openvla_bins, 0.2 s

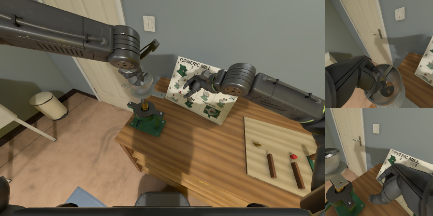R 97 -71 477, -60 48 64, 7 -77 64, 27, tips 12 12 105, 12 67 105, 6 37 62, -8 33 55, -18 33 50. L -90 -121 451, 27 42 87, 65 58 -48, 8, tips 13 -25 104, 13 -53 105, 6 -38 52, -8 -36 47, -18 -35 43. Base. Head 0 49. Camera 599, 0 -65 -76

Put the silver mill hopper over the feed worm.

159 125 115 128 139 148 85 128 128 128 128 128 128 128 128 128 128 128 128 128 128 128 128 128 128 128 128 128 0 128 128 128 128 128 128 128 128 128 128 128 128 128 128 128 128 128 128 128 128
